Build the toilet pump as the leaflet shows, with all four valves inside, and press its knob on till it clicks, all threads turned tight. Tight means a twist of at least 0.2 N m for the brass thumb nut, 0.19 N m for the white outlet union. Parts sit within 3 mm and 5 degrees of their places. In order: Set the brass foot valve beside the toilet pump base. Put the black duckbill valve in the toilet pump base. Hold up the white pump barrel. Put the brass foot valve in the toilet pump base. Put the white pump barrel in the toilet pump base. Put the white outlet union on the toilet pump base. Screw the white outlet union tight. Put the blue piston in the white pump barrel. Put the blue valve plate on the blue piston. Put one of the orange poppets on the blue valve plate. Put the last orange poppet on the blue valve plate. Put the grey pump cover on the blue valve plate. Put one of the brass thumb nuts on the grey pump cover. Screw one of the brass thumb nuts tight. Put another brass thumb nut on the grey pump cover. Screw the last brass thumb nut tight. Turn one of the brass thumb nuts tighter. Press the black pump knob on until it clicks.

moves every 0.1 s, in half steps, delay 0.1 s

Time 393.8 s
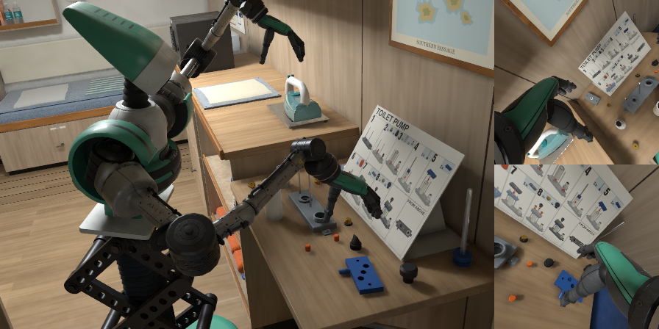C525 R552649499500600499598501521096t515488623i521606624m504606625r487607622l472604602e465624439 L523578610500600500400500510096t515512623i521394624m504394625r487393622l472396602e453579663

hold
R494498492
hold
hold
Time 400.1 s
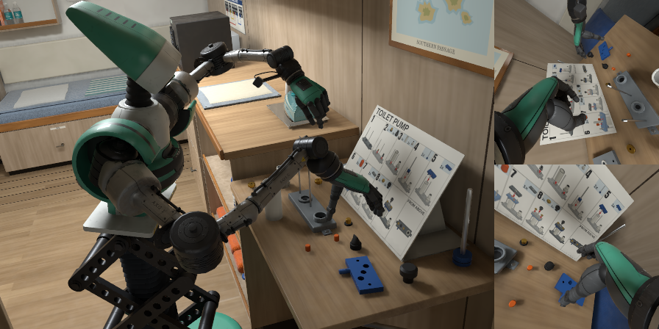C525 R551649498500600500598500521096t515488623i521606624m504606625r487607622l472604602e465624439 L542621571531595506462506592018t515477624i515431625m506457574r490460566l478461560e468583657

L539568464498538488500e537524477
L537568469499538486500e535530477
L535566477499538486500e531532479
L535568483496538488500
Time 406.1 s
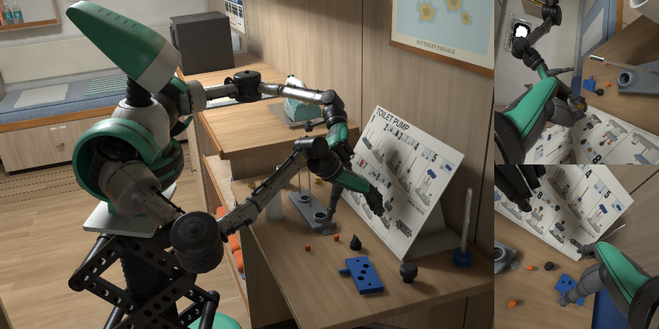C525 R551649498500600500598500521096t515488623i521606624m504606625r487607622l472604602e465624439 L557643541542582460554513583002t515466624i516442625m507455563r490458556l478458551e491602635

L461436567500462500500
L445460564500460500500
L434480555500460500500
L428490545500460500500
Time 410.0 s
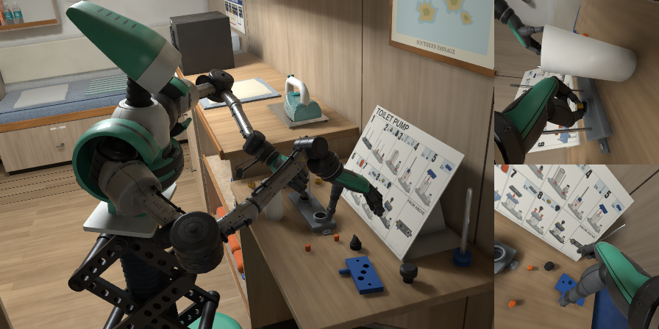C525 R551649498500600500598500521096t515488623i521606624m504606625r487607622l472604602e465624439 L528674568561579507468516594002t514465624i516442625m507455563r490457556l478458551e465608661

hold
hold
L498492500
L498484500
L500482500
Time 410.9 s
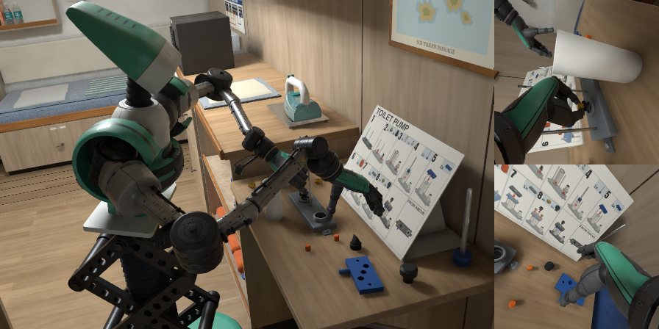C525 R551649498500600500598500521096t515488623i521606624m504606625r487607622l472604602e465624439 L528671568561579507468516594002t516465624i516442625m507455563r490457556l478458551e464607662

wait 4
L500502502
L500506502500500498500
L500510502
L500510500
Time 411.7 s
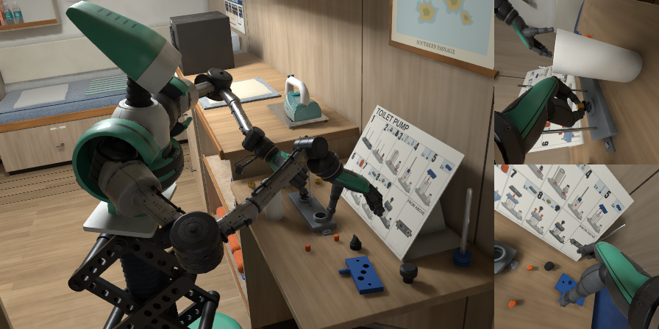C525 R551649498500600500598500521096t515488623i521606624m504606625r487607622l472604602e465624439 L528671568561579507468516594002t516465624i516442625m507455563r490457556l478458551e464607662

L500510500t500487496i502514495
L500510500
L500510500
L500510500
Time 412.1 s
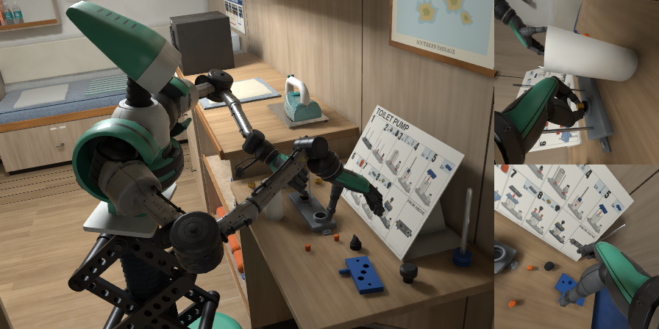C525 R551649498500600500598500521096t515488623i521606624m504606625r487607622l472604602e465624439 L528674568561579508468516594002t516466624i516442625m507455563r490457556l478458551e464608662

L498510500
L500498500
Lt504488497
L500498502
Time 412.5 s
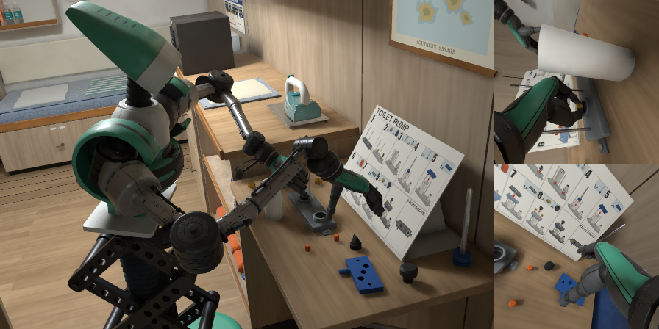C525 R551649498500600500598500521096t515488623i521606624m504606625r487607622l472604602e465624439 L528674568561579507468516594002t514465624i516442625m507455563r490457556l478458551e464609662

hold
L498500500
hold
L498500500
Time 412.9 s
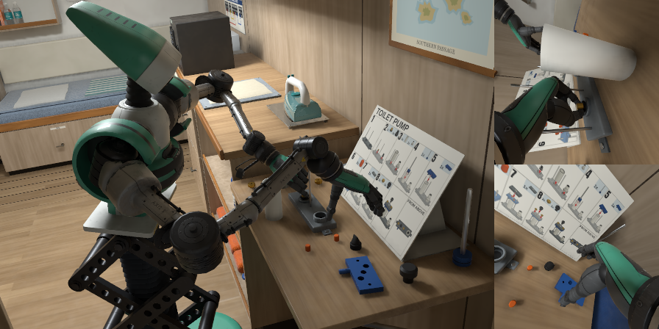C525 R551649498500600500598500521096t515488623i521606624m504606625r487607622l472604602e465624439 L528674568561579507468516594002t515465624i516442625m507455563r490457556l478458551e464609662

L498492500
L498484500
L498482500
L500488500
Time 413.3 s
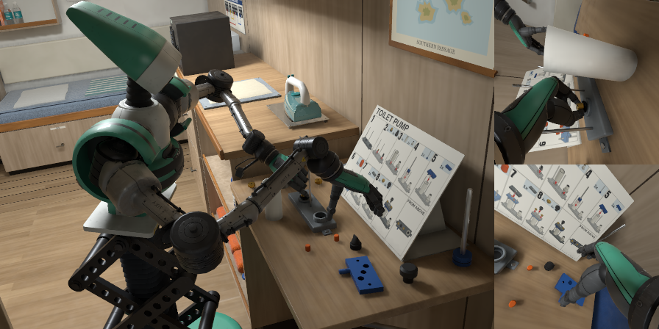C525 R551649498500600500598500521096t515488623i521606624m504606625r487607622l472604602e465624439 L528672568561579507468516594002t515465624i516442625m507455563r490457556l478458551e464608662

hold
L502496500
hold
L500498500
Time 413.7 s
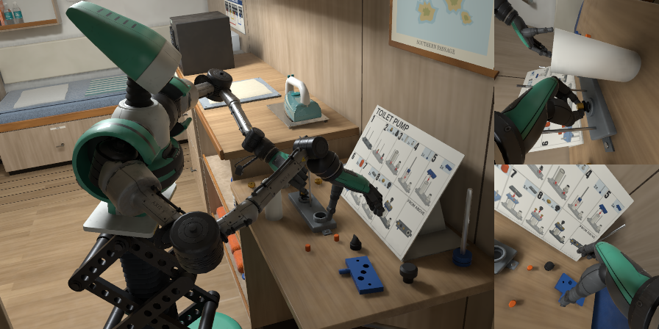C525 R551649498500600500598500521096t515488623i521606624m504606625r487607622l472604602e465624439 L528671568561579507468516594002t516465624i516442625m507455563r490457556l478458551e463608662

hold
hold
L500500502498500498500
L498504504498500494500
L496506504496500492500
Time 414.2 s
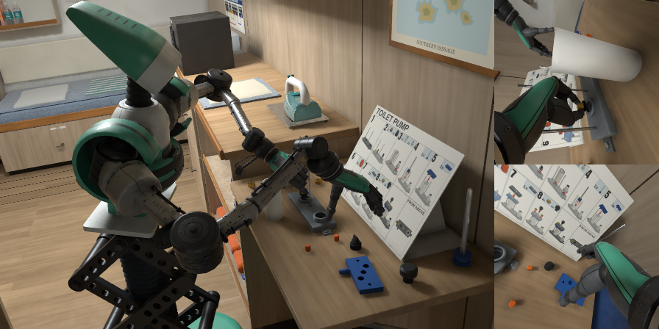C525 R551649498500600500598500521096t515488623i521606624m504606625r487607622l472604602e465624439 L528671568562578507468517593002t516465624i516442625m507455563r490457556l478458551e463608662

L496510502496500492500
L498508500498500494500
L500508500500500496500
L500506500
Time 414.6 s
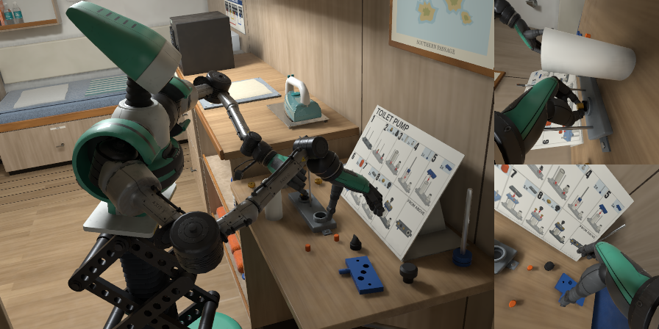C525 R551649498500600500598500521096t515488623i521606624m504606625r487607622l472604602e465624439 L528673568566575506469520593002t516465624i516442625m507455563r490457556l478458551e462610663

L500506500
L500506500
L500510500
L498510502
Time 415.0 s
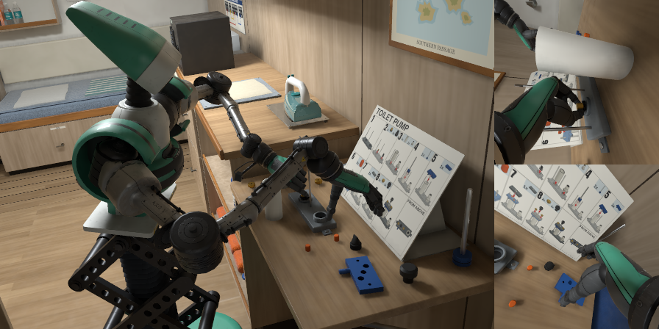C525 R551649498500600500598500521096t515488623i521606624m504606625r487607622l472604602e465624439 L528674568566575506470520593001t514465624i516442625m507455563r490457556l478458551e462610663

L498498502
hold
hold
Lt501492497i501508497
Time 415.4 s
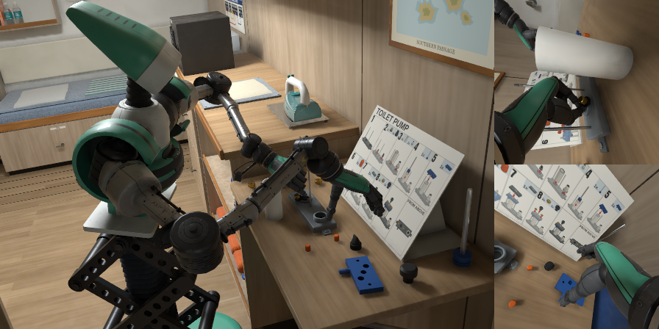C525 R551649498500600500598500521096t515488623i521606624m504606625r487607622l472604602e465624439 L528674569566575506470520593000t516460623i517449623m507455563r490457556l478458551e462610663

hold
hold
Lt501492497i502509497
Lt501494497i501506497l500500501
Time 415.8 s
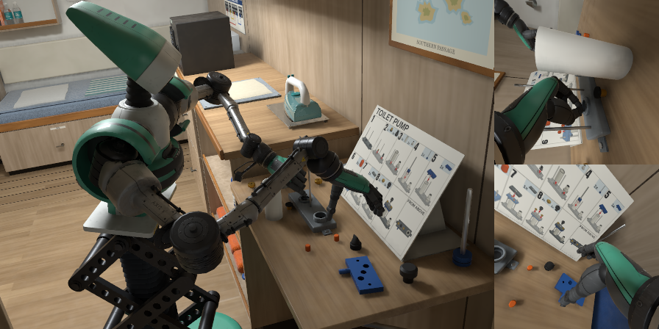C525 R551649498500600500598500521096t515488623i521606624m504606625r487607622l472604602e465624439 L528674569566575506470520593000t515459623i517449624m507455563r490457556l478458551e462610663

L500498500t500502499i500498500m500500502r500500503l501502502
Lt500512501i498486502m500501508r500504505l501503505
Lt500515502i498482502m500501509r500503509l501502507
Ll500501506
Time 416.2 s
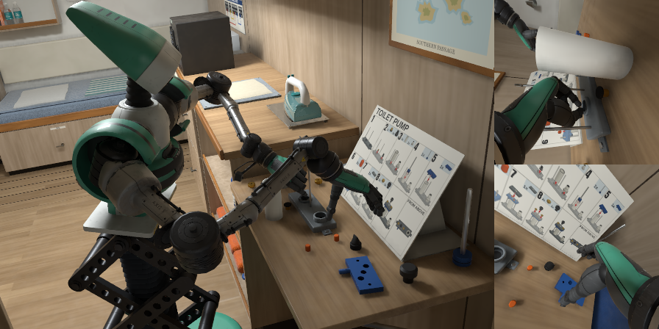C525 R551649498500600500598500521096t515488623i521606624m504606625r487607622l472604602e465624439 L528674568566575506470520593006t515468623i516438625m507456570r490460561l479461555e462610663

L500498500m500501504
L500492500m499500502l500500502
L500482500r500500501
L498476500
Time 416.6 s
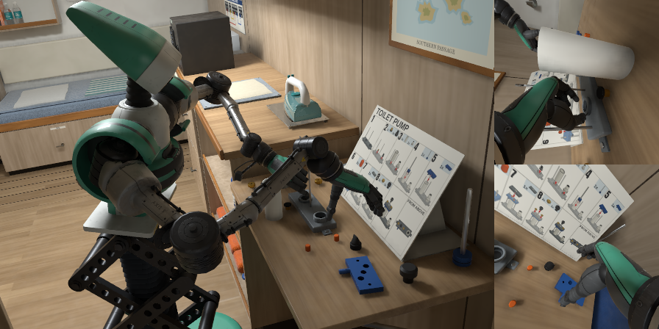C525 R551649498500600500598500521096t515488623i521606624m504606625r487607622l472604602e465624439 L528672568566575506470520593017t515475624i515431625m506456574r490460566l479461559e462610663

L498476500
L498482500t500499500
L500488500
hold
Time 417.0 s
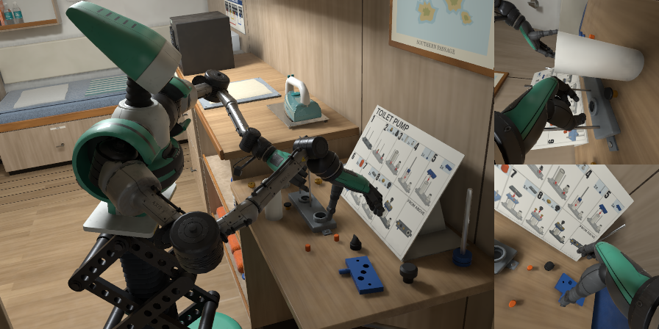C525 R551649498500600500598500521096t515488623i521606624m504606625r487607622l472604602e465624439 L528669568566575506469520593016t515475624i515431625m506456574r490460566l479461560e461608664

L500498500
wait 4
Rm500499500
Ri498500500m500488501r500493501l500499501
Ri496500500m500457488r500467498l502482507
Ri495500500m501442464r502438474l505451500
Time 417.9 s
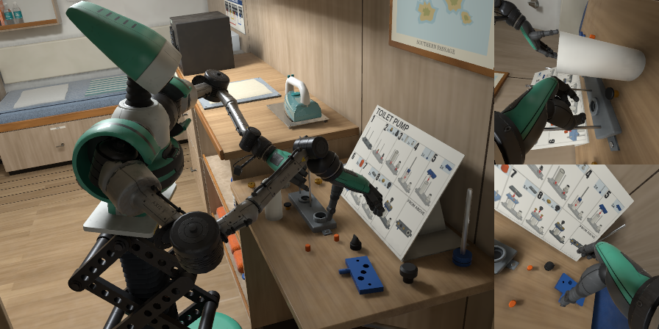C525 R551649498500600500598500521096t515488623i520606624m504599626r488603622l472603603e465624439 L528668569566575506469520593016t515474624i515431625m506456574r490460566l479461560e461608664

Rm502455454r502445453l507437474
Ri498500500m502479465r503468451l505456454
Rm501495485l503483458
Rm501498493r500499491
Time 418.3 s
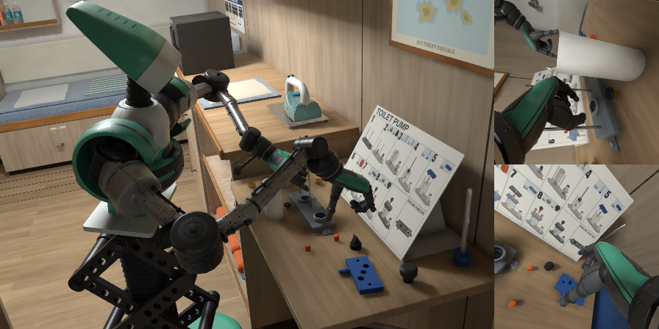C525 R551649498500600500598500521072t515488623i516605624m506544580r490540574l478538572e465624439 L528668569566575506470520593016t515474624i515431625m506456574r490460566l479461560e461608664

Rm500500495r500500498l501500497
R502506504500498500500t500505501i500495501r500501496l500500498 L498492498500500504500t500503500i500497500
R506520510502494500500t500510501i500490501 L492476496500498510500
R509538518506488500500t500512501i500489501 L486460493499496518500
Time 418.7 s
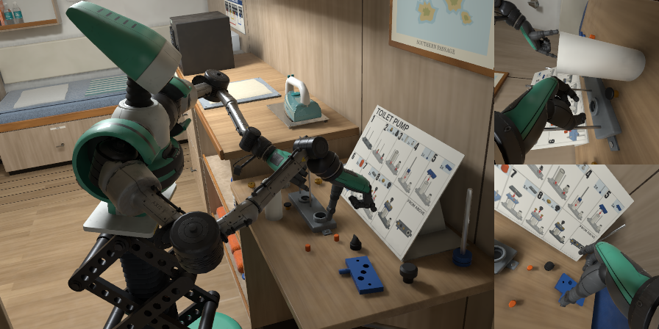C525 R552650498500600500598500522068t515490624i516602625m506544574r490540568l479539561e465624439 L527668568565576506469519593018t515476624i515429625m506456574r490460566l479461560e461607664

R513556529508482500500t500513500i500487500 L482448493497494526500
R515564533510478502500t500513500i500486500 L480444497497494532500
R515568531510478502500t500513500i500487500 L480444499497494536500
R515556525508482500500t500508500 L482448503497492538500
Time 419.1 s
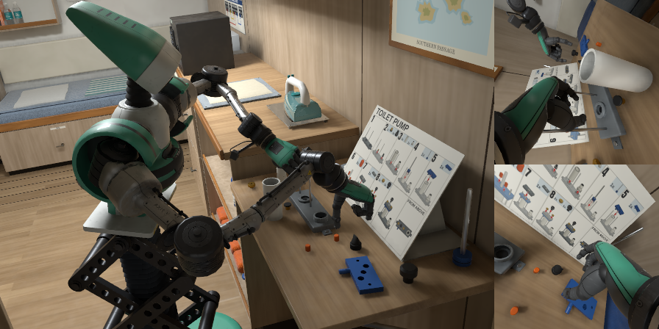C525 R554659503499600504595500532046t515505624i516587625m506544574r490540566l478539560e466628442 L524659567552585507463516592020t515477624i515428625m506456574r490460566l479461560e460603664

R511540518504488500500t500511500i500490500m500500499r500500499l501501499 L484450505495490538500
R505522514504494500500t499500500i500499500m500499500r501500500l501500500 L484450507493490538500
R502512506t500503500i500497500 L484452511493490538500e498476500
Rt500502500i500496500 L485452515490488540500
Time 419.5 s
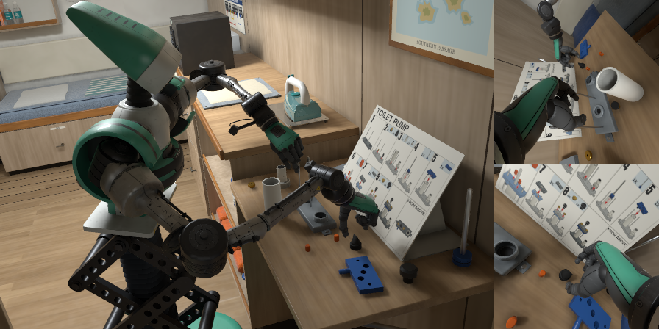C525 R556668508497600508591499541030t515515624i516577625m506543574r490540566l479539559e466632445 L519649569526596505454508588020t515477624i515428625m506456574r490460566l479461560e460597664

R500500500500498500500t501518497i501481496m500500498r500500498l500501498 L485450521491488538500
Rt500502500i499500500m500501500r499500500l500501500 L487446534491488532500
L486438555495492520500
Ri499510502l500500501 L495448578498496510500
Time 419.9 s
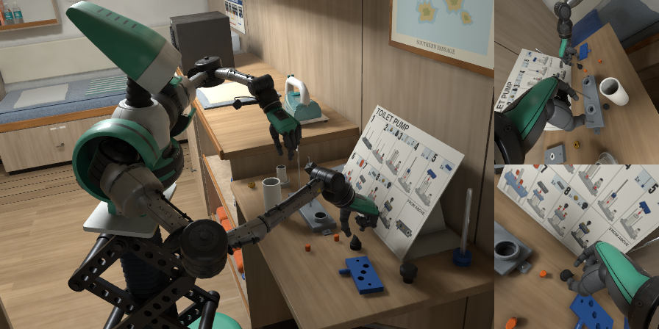C525 R557669508497600509591499542018t515523624i516569624m506543573r490540565l479540559e466632445 L516638574503600501446501584020t515477624i515428625m506456574r490460566l479461560e455596666

L512478595
L534518593
L549552582500500502500
R502502500 L557572566
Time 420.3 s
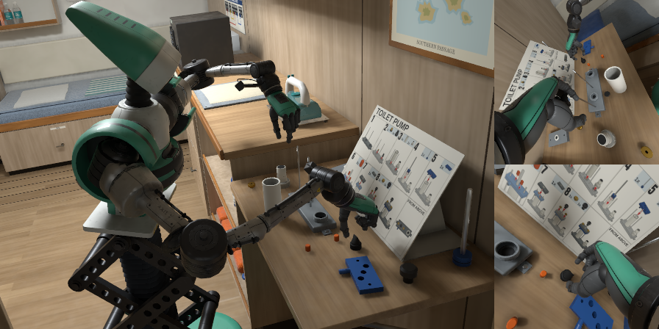C525 R556669508497600509591499542027t515518624i515576625m506544574r490540566l479540560e466632445 L518635590501600500445500583020t515477624i515428625m506456574r490460566l479461560e447598669

L562582554
L562580544
L559570538
L549556530
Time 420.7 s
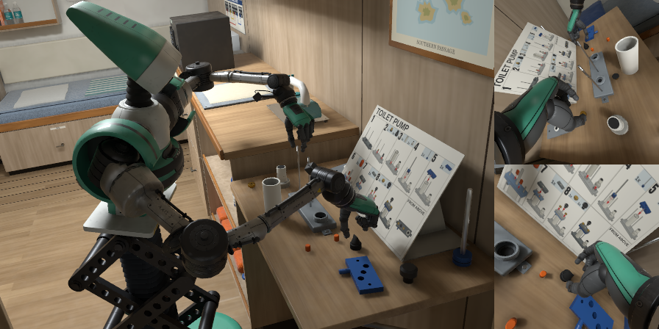C525 R557669508497600509591499542027t515518624i515576625m506544574r490540566l479540560e467632445 L530650601499600500445500584020t515477624i515428625m506456574r490460566l479461560e449600669

L537536521500498498500
L523520515
L512508508e506494498
L504504502
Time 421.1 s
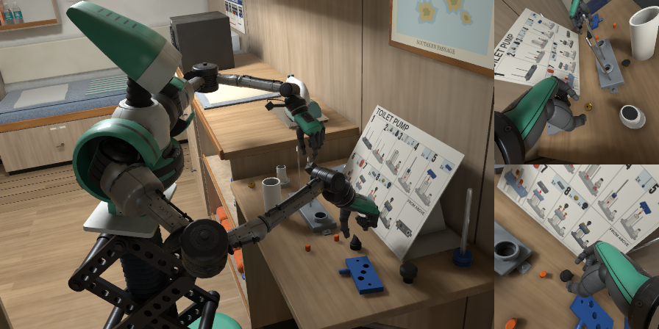C525 R557669508497600509591499542027t515518624i515576625m506544574r490540566l479540560e467632445 L538659607500600500445500583020t515477624i515428625m506456574r490460566l479461560e454601667

hold
hold
hold
hold
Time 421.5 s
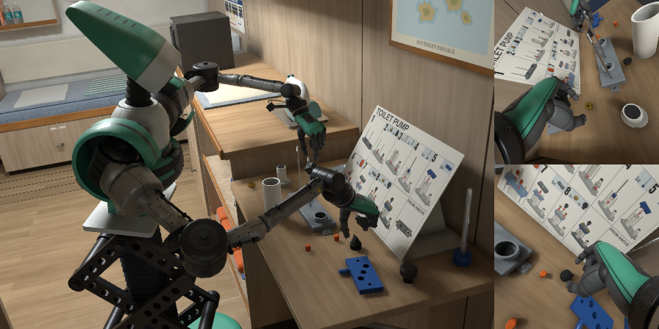C525 R557669508497600509591499542027t515518624i515576625m506544574r490540566l479540560e466632445 L539659607500600500445500583020t515477624i515428625m506456574r490460566l479461560e454600667

hold
R500516500t500502500i500499500
R500534500498502498500t501508499i501493499m500500499r500500499l500500499
R500544500t500503500i500498500m500499500r501500500l500499500
R500536500t500506499i500494499
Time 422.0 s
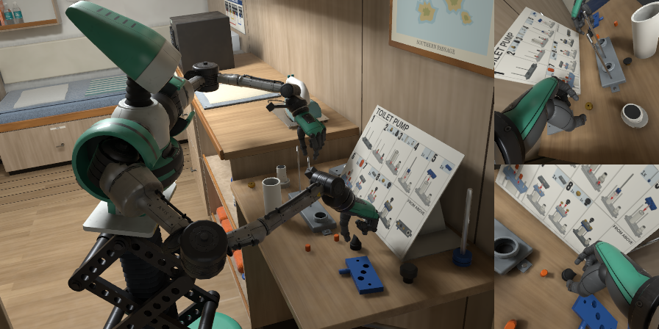C525 R557674508498600508591499541020t515523624i516572625m506544574r490540566l478539559e466634446 L539659607500600500445500583020t515477624i515428625m506456574r490460566l479461560e454600667

R500520500t499498500i499501500m500500501r500500501
hold
Rt500497501
R498500500
hold
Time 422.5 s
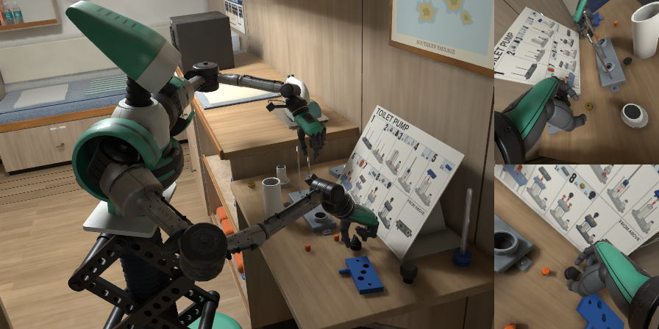C525 R557677508498600508591498541022t515521625i515573625m506544574r490540566l478539560e465635446 L539659607500600500445500583020t515477624i515428625m506456574r490460566l479461560e454600667

Rt500506500i500496500
Rt500511500i500490501
Rt500513500i500489501
Rt500505500
Rt501503498i501496498r500500499
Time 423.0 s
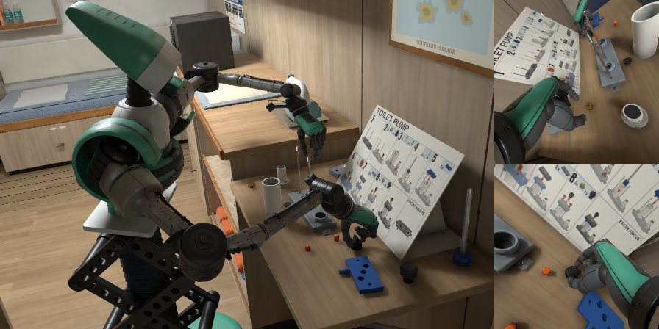C525 R557677508498600508591498541012t515528625i515567627m506544574r490540566l478539560e465635446 L539659607500600500445500583020t515477624i515428625m506456574r490460566l479461560e454600667

Rt501507497i502492497m500500498r500500498l501501498
Rm500500497r500500497
Rt500510498i501492498r500500497l501500497
Rm500500497r500500497l500500498
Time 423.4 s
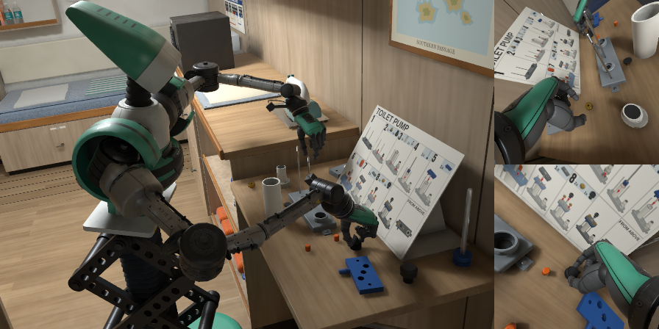C525 R557677508498600508591498541010t515529624i516564625m506544573r490540565l479539558e465635446 L539659607500600500445500583020t515477624i515428625m506456574r490460566l479461560e454600667

Rm500500497l500501498
Rm500500497r500501498
R500498500
R500486500
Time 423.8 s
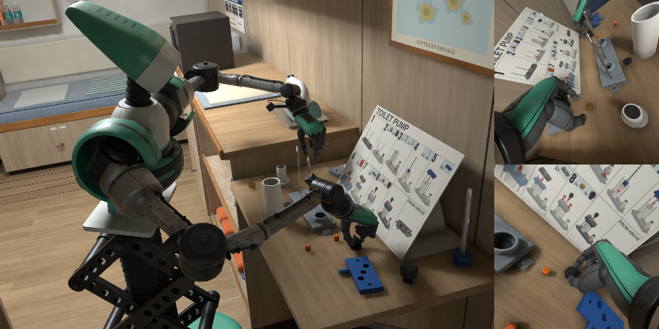C525 R557677508498600508591498541009t515530624i516564625m506544569r490540562l479540556e465635446 L538659607500600500445500583020t515477624i515428625m506456574r490460566l479461560e454600667

R500472502
R489460516
R477456535500498500500
R462456559500494500500e510490502
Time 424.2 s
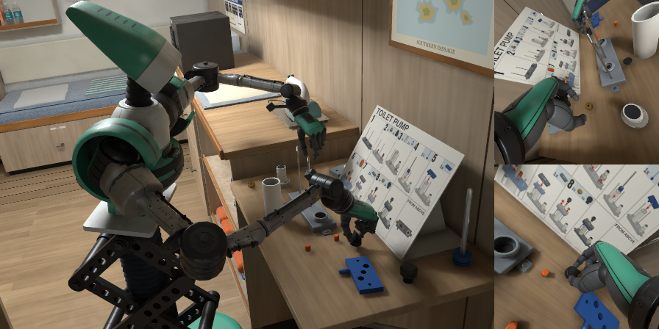C525 R555671510498600508591499541009t515530624i515564625m506544569r490541561l479540555e466633446 L539659607500600500445500583020t515477624i515428625m506456574r490460566l479461560e454600667

R455460574500492500500e514492509
R451468584500492500500e517498517
R453474586500490500500e519502525
R453488580502492502500
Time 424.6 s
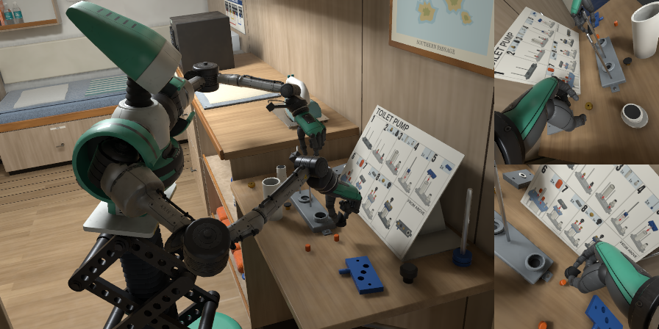C525 R546664525498600508589498546009t515530624i515564625m506544569r490541561l479540555e469633449 L539659607500600500445500583020t515477624i515428625m506456574r490460566l479461560e454601667

R457500566502494502500t502507498l500500499
R466510547
R479512527500498500500
R487508514
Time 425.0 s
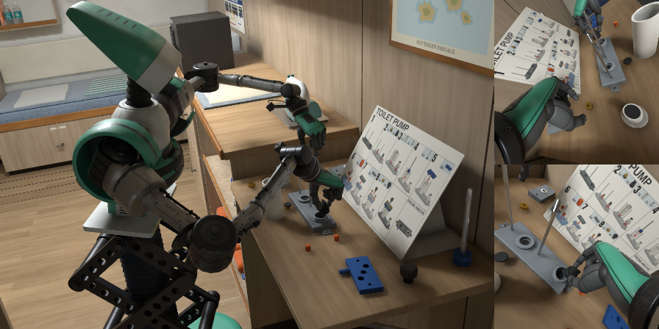C525 R539664536497600508587499549009t516530624i516564625m506544569r490541561l478540555e470634452 L539659607500600500445500583020t515477624i515428625m506456574r490460566l479461560e454601667

R494504506
R498502502
hold
hold
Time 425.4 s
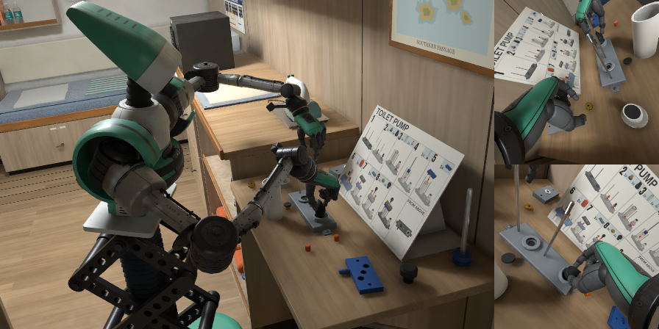C525 R537665538497600508587499549009t516530624i516564625m506544569r490541561l478540555e470635453 L539659607500600500445500583020t515477624i515428625m506456574r490460566l479461560e454601667

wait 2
R500500500498500500500t500508498
R500504500
R500508500496500498500
R500512500
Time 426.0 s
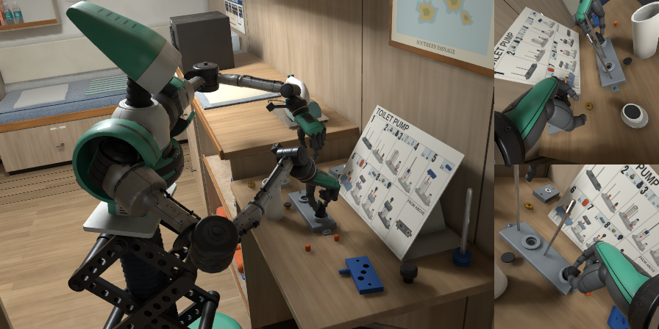C525 R538666538497600507587499549009t516530624i516564625m506544569r490541561l478540555e470635453 L539659607500600500445500583020t515477624i515428625m506456574r490460566l479461560e454601667

R498510500
R498510500
R500510500
R500512500
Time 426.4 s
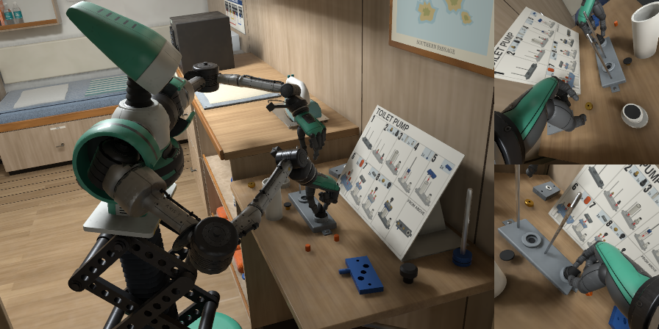C525 R537668538498600506587499549009t516530624i516564625m506544569r490541561l478540555e470636453 L539659607500600500445500583020t515477624i515428625m506456574r490460566l479461560e454601667

R500512500
R500510500
R500508500
hold
